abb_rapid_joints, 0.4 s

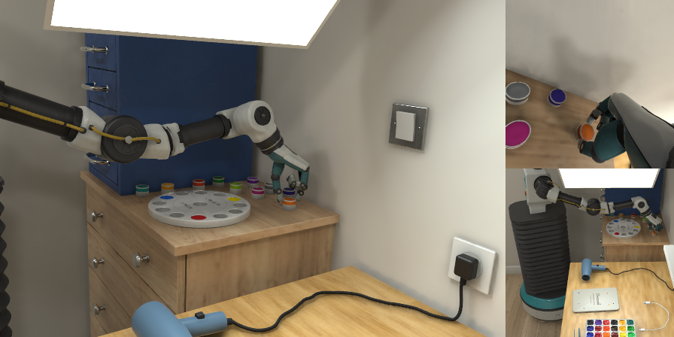R joints 66 16 38 -7 -66 25, 699 -454 33, 0 0 -100, 81 -59 0, 17, tips 15 25 125, 15 70 126, 6 43 74, -10 40 66, -21 39 60. Torso joints 284. Base. Camera -275 -1099 377, 77 60 -23, 63 -78 5
MoveAbsJ [65.6,16.1,38.3,-7.5,-66.1,25.5], vmax, fine, tool0;
g_MoveTo 16.6;
Set_thumb [15.3,25.0,124.6];
Set_index [15.2,69.8,125.6];
Set_middle [6.4,43.5,74.4];
Set_ring [-10.4,40.1,66.0];
Set_little [-21.0,38.9,59.6];
Set_torso [283.7];
Set_base [0.0,0.0,0.0];

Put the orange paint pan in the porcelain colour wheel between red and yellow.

MoveAbsJ [65.6,16.1,38.4,-7.5,-66.1,25.5], vmax, fine, tool0;
g_MoveTo 0.0;
Set_thumb [16.2,39.8,120.7];
Set_index [17.0,55.9,121.7];
Set_middle [6.4,43.5,71.4];
Set_ring [-9.4,40.1,63.0];
Set_little [-21.0,38.9,56.5];
Set_base [0.1,0.1,0.0];
